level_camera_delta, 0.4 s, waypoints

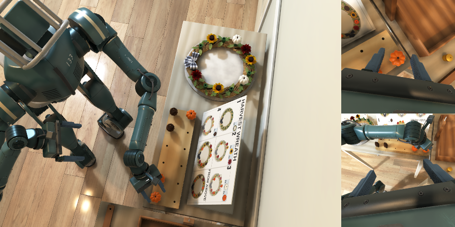R -341 1210 363, 75 65 12, 18 -3 -98, 110. L -87 1453 220, 34 80 -49, -83 0 -56, 60. Base. Camera 2336, -2 93 36, 100 2 0

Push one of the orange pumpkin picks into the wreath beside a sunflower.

R500500500 L498501496499500500500 B500500500
